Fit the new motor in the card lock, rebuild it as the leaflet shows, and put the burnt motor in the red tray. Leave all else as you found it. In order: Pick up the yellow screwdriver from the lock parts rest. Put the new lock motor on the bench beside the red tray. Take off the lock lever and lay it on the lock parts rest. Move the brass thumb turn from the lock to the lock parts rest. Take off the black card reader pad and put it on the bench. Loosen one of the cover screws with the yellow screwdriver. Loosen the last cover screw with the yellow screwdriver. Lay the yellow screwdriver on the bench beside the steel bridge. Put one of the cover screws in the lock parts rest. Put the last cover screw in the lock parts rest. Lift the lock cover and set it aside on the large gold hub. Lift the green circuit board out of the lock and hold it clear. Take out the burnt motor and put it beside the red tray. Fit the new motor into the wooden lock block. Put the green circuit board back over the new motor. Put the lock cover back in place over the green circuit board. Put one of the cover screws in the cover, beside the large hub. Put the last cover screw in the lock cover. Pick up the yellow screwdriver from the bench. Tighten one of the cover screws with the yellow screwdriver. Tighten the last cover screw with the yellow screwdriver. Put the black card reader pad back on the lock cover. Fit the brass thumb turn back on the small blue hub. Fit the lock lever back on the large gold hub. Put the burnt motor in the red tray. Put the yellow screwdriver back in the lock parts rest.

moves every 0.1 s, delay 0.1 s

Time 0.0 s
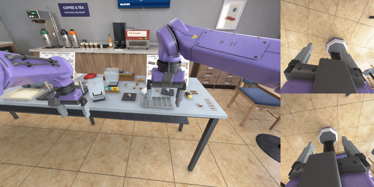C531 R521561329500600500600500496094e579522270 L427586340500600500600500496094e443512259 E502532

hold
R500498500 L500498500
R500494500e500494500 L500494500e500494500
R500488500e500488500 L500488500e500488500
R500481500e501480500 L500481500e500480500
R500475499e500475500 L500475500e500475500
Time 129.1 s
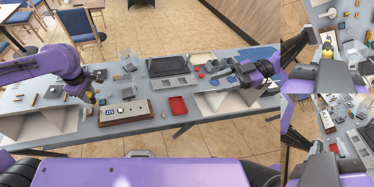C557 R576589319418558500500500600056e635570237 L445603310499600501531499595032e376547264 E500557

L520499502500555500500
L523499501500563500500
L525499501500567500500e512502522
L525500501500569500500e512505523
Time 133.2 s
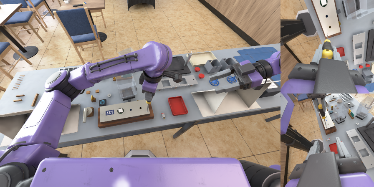C557 R576590319418558499500500600056e635569237 L511605314499600501532499595032e432577307 E500557

L499507501
L499506501
L500508500
L500510500500496500500
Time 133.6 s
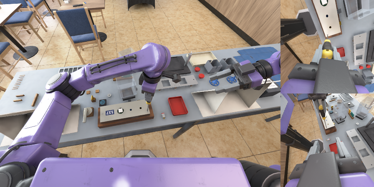C557 R576590319418558499500500600056e635569237 L511607315500600499531501595032e431579307 E500557

L500509499500477500500
L499505499500455500500e492489501
L499505500500437500500e492479502
L500505500499428500500e490476501
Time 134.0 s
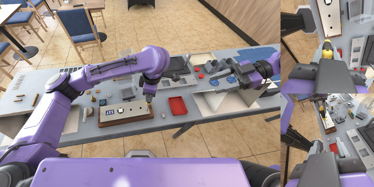C557 R576589319418558500500500600056e635570237 L511609315501600500513500599032e431578308 E500557

L500504501499425500500e492470501
L500504500499424500500e492467499
L499504500499424501500e495469499
L499504499499423501500e496466497
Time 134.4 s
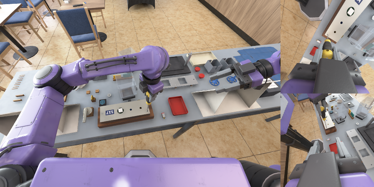C557 R576589319418558499500500600056e635570237 L511608315502600500430501571032e427566308 E500557

L500504499498423501500e500468497
L500504499498423501500e500468496
L500504499498424500500e502468495
L500504499498424500500e501466493
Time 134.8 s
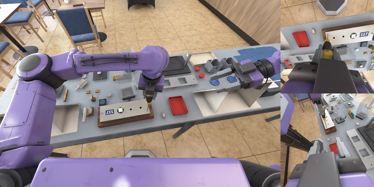C557 R576589319418558500500500600056e635569237 L511608315501600501400501495032e427555306 E500557

L500504499498424500500e503467492
L501504500498424500500e505468491
L501504500498424500500e506468490
L501504500499424500500e508468489
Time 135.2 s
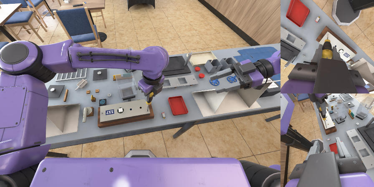C557 R576589319418558500500500600056e635569237 L511608315501600501437501423032e428544304 E500557

L500504500499423500500e508468488
L499504501499423500500e510468486
L499504501499423500500e511468485
L499504501499424500500e514468483
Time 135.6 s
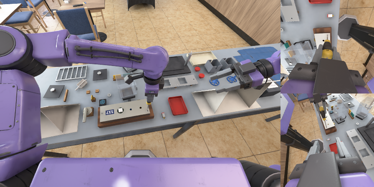C557 R576589319418558500500500600056e635569237 L511608315501600501505501400032e430536301 E500557

L499504501499424501500e516468481
L499504500499424501500e518470480
L499504500499424501500e519471479
L498504499499423501500e521472477
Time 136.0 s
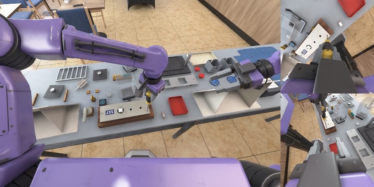C557 R576589319418558499500500600056e635569237 L511608315500600501577500437032e434526295 E500557

L498504499499423500500e522473476
L498503499499423500500e524474474
L499503499499424500500
L499503500499424500500
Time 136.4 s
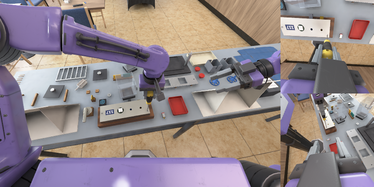C557 R576589319418558499500500600056e635569237 L511608315500600501597500526032e442515285 E500557

L499503500499424500500e529481472
L499503500499427500500
L499503500500447501500
L499503500500469501500
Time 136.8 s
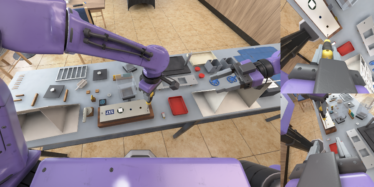C557 R576589319418558499500500600056e635569237 L511608315501600499555500583032e448510278 E500557

hold
hold
hold
hold
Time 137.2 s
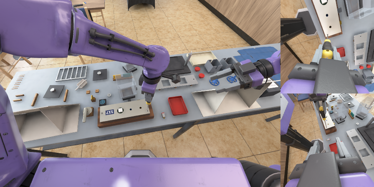C557 R576589319418557499500500600056e634569237 L511608315501600499531500595031e452508274 E500557

L499497501
L499493500500504501500
L499492501500523501500e488503508
L499493500500546500500e479509518
L499497500500563500500e473515527
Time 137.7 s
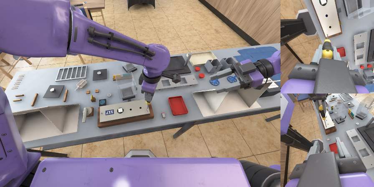C557 R576589319418557499500500600056e634569237 L511606315500600499542501591031e449509276 E500557

L499499501500571500500
L500500501500574500500
L501500501500575500500e475524528
L501500500500575500500
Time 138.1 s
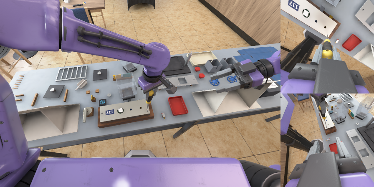C557 R576589319418558500500500600056e635569237 L511606315499600500594501534031e441515285 E500557

L501500500500575500500e477529527
L500499500500575500500
L500500500500575500500e481532524
L500500500500575500500
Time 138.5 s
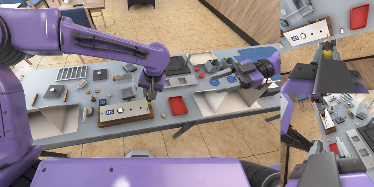C557 R576589319418558500500500600056e635569237 L511606315499600500593501463031e436522291 E500557

L501500500500575500500e485533521
L500500500500575500500
L500500499500575500500e488533517
L500500499500575500500
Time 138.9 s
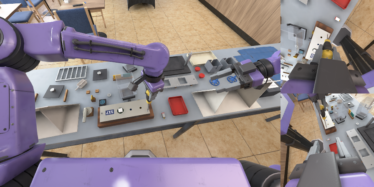C557 R576589319418558500500500600056e635569237 L511606315500600500524500403031e430535299 E500557

L500500499500575499500e491535514
L500500499500575499500e493536513
L499500500500575500500
L499500500501575500500e495534510
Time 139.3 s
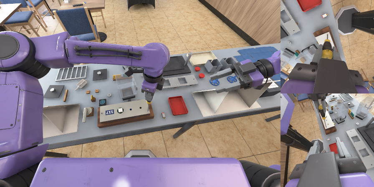C557 R576589319418558499500500600056e635569237 L511606314500600500453500412031e428543303 E500557

L499500500501576500500
L500500499500576500500e498535508
L499500499500575500500
L500500500500575500500e502538506
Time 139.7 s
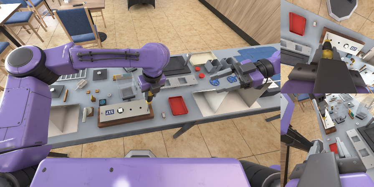C557 R576589319418558499500500600056e635569237 L511606314501600500403501476031e427553306 E500557

L499500500500575500500
L500500500500575500500
Re500500500 L499500500500575500500e506534502
L500500500500575499500
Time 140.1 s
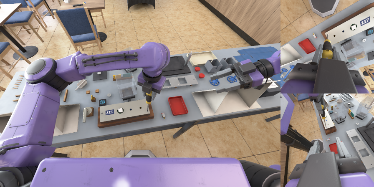C557 R576589319418558499500500600056e635569237 L511606314501600500417501556031e428565307 E500557

L499500500500575499500
L500500501500576500500
L500500501501572500500
L500500500500552500500
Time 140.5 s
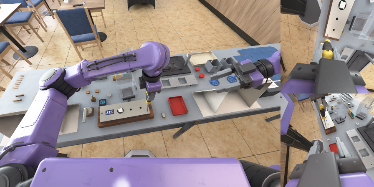C557 R576589319418558499500500600056e635569237 L511606315500600499496501600031e431577307 E500557

L500500500500529500500
hold
hold
hold
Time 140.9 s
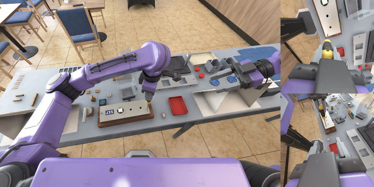C557 R576589319418558499500500600056e635569237 L511606315500600499531501595031e432579307 E500557

hold
L500500499500500499500
L499500499501501498500
L499501499
L499503500
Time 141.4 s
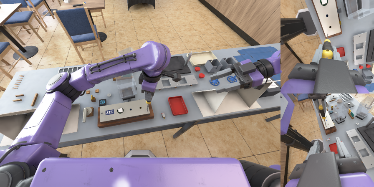C557 R576589319418557499500500600056e634569237 L510606314501600500532500595031e431580307 E500557

L500507500
L500510500500496500500
L500509499500477500500
L500505499500454500500
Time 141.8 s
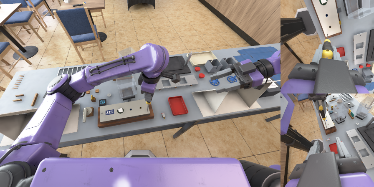C557 R576589319418558499500500600056e635569237 L511608314502600500530500595031e431581307 E500557

L500504500500436500500e489475502
L499504500499428500500e492469502
L500504501499425500500e493468501
L500504501499424501500e494466500
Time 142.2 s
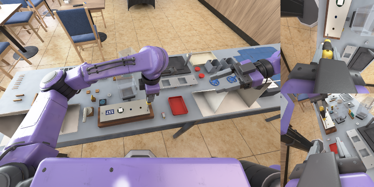C557 R576589319418558500500500600056e635569237 L511608315503600502465499594031e428572308 E500557

L500504500499423501500e496465499
L499504500498423501500e498466498
L499504500498424500500e500466497
L500504500498424500500e501467496
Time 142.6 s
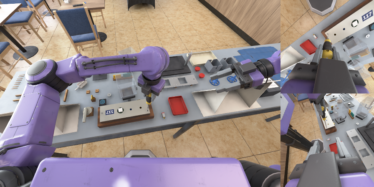C557 R576588319418558500500500600056e635569237 L511608315502600503407500537031e427561307 E500557

L500504499498424500500e503467495
L501504499498423500500e504468494
L501504499498423500500e506468493
L501504500498424500500e506469492
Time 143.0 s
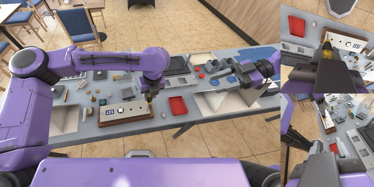C557 R576589319418558499500500600056e635569237 L511608315500600503406501465031e428553306 E500557

L500504501498424499500e506468490
L500504501499424499500e506468489
L499504501499423499500e508469488
L499504501499423500500e509469487
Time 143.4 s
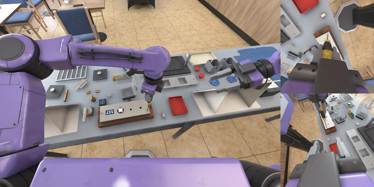C557 R576589319418558499500500600056e635569237 L511608315499600501463501407031e429542303 E500557

L499504501499423500500e511470485
L499504501499424501500e512470484
L499504501499424501500e514470482
L499504500499424501500e515470481
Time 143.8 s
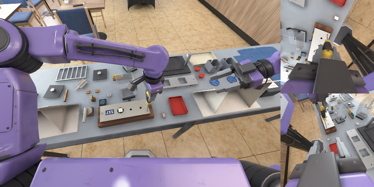C557 R576589319418558499500500600056e635569237 L511608315500600500554500416031e433529297 E500557

L498504500499424500500e516470479
L498504500499423500500e518471478
L498504499499423500500e519472476
L498504499499423501500e522474475
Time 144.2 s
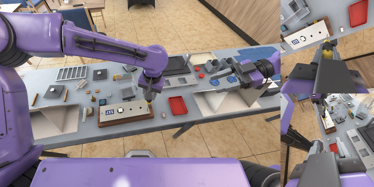C557 R576589319418558499500500600056e635569237 L511608315501600499599499484031e438520290 E500557

L499504499498424501500e524475473
L499504499498424500500e526477472
L499504499499424500500e528479471
L499504499499427500500e528482471
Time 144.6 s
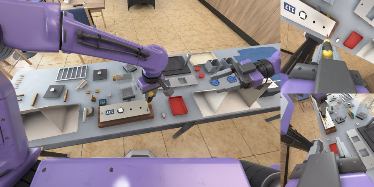C557 R576589319418558499500500600056e635569237 L511608315502600499584499554031e443513283 E500557

L499504499499447500500e522488479
L499504500499469501500e514494488
hold
hold
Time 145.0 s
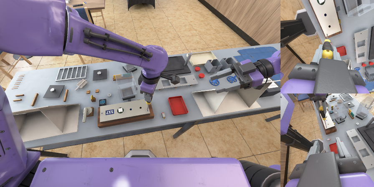C557 R576589319418558499500500600056e634569237 L511608315503600500533499594031e450509275 E500557

hold
hold
L499498499
L499493499500504501500
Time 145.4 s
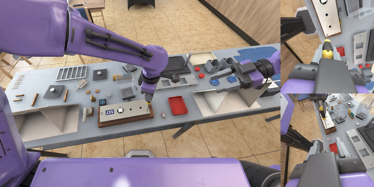C557 R576589319418558500500500600056e635569237 L511608315503600500531499595031e450508275 E500557

L499492499500523501500
L499493500500546501500e480509518
L499497500500563500500e475517528
L499499501500572500500
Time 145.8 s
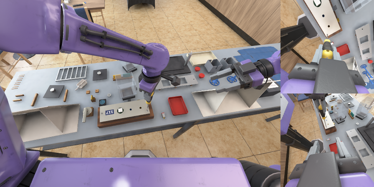C557 R576589319418557500500500600056e634569237 L510606314501600499557500582031e448509276 E500557

L500500502500574500500e475524530
L501500501500575500500
L501500500500575500500e479528528
L501500500500575500500
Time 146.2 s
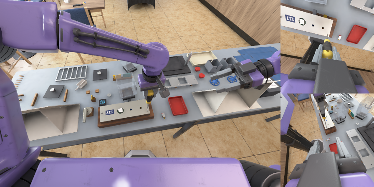C557 R576589319418558499500500600056e635569237 L511606315501600499599500514031e440516286 E500557

L500500500500575500500e483530525
L500500500500575500500
L500500500500575500500e486532522
L500500500500575500500
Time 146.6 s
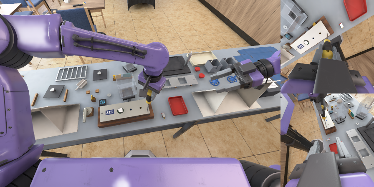C557 R576589319418558500500500600056e635569237 L511606315499600499569500428031e433528295 E500557

L500500500501575500500e489533518
L500500499501575500500
L500500499501575500500e492534515
L500500499500575500500
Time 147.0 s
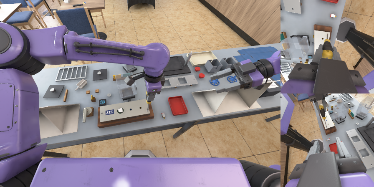C557 R576589319418558500500500600056e635569237 L511606315499600500493500400031e430538301 E500557

L500500499500575500500e494535513
L500500500500575500500
L500500499501575500500e496534510
L499500500501575500500e497536509
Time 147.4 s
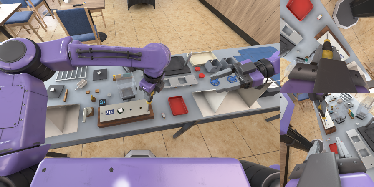C557 R576589319418558500500500600056e635569237 L511606314500600501421500438031e428548305 E500557

L499500499501576500500
L499500500500575500500e498535506
L499500500500575500500e501536505
L499500500500575500500
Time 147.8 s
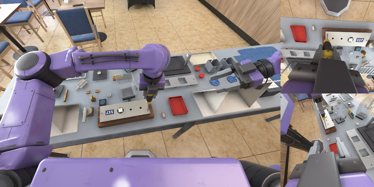C557 R576589319418558499500500600056e635569237 L511606314501600502400500507031e427557306 E500557

L499500500501576500500e503536503
L500500500501576500500
L500500500501575500500e506537500
L500500500500575500500
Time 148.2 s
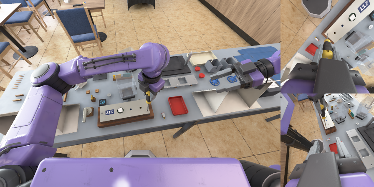C557 R576588319418558499500500600056e635569237 L511605314502600501439500579031e428568307 E500557

L499500500500575500500
L499501500500572500500e508520499
L500500500501552500500
L500500500501529500500
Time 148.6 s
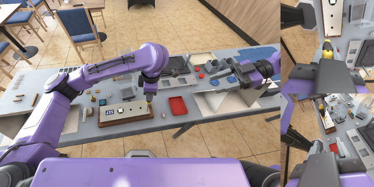C557 R576589319418558499500500600056e635569237 L510606314502600500522500597031e430579307 E500557

hold
hold
L500500500500501500500
hold
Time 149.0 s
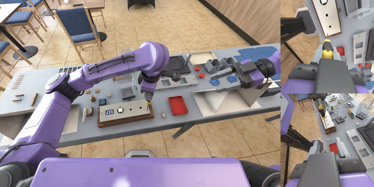C557 R576588319418558499500500600056e635569237 L510605314502600500532499595031e431579307 E500557

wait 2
L500502500
L500506500
L500510500499496500500
L499509500500477500500
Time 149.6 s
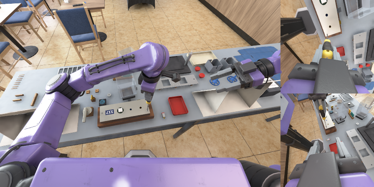C557 R576588319418558499500500600056e635569237 L511606315502600500532499595031e431580307 E500557

L499505500500454500500e494486501
L499504499500436500500e493476502
L499504500499428501500e494470502
L500504500499425501500e493467501
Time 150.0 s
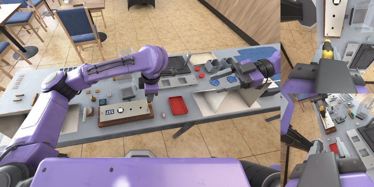C557 R576588319418558500500500600056e635569237 L511607315503600502475499597031e429575308 E500557

L500504500499424501500e495464500
L500504500499424501500e497464499
L499504499499424501500e499464498
L500504500499424501500e502465497
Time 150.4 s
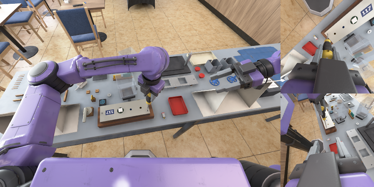C557 R576588319418558500500500600056e635569237 L511608315502600503417500555031e427566308 E500557

L500504500498423501500e503465496
L500504500498423501500e505466495
L500503499498423501500e506467494
L500503499499424501500
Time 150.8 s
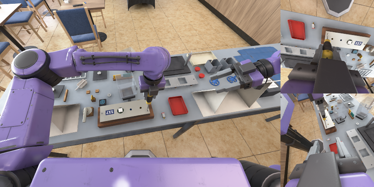C557 R576589319418558499500500600056e635569237 L511608315499600503406500465031e428552306 E500557

L500503499499424500500
L500503500499424500500e508467490
L500503501499424500500
L500503501499424501500e509471488
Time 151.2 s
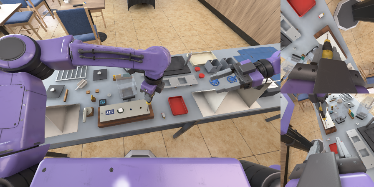C557 R576589319418558499500500600056e635569237 L511608315498600501463500407031e430541303 E500557

L499503501499423501500
L499503500499423501500e510471485
L499503500499423501500
L499503500499424501500e512471483
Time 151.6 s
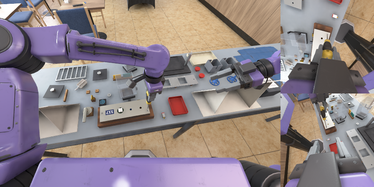C557 R576588319418558499500500600056e635569237 L511607315498600499535500406031e432533299 E500557

L499503500499424500500
L499503500499424500500e514472480
L499503500499423500500
L499503499499423501500e518474477
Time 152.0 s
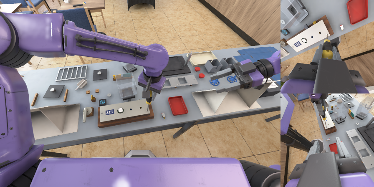C557 R576589319418558499500500600056e635569237 L511608315500600498596499473031e437521291 E500557

L499503499499423501500
L499503499499424501500e522476474
L499503499499424500500
L499503499500424500500e527479470
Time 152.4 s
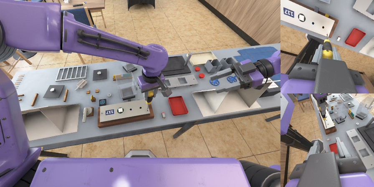C557 R576589319418558499500500600056e635569237 L511608315502600498584499554031e444513283 E500557

L499503499500427501500
L499503500500447501500
L499503500500469501500
hold
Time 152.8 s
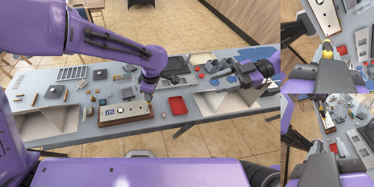C557 R576589319418557499500500600056e634569237 L511608315503600500535499594031e450508275 E500557

hold
hold
hold
L499497500
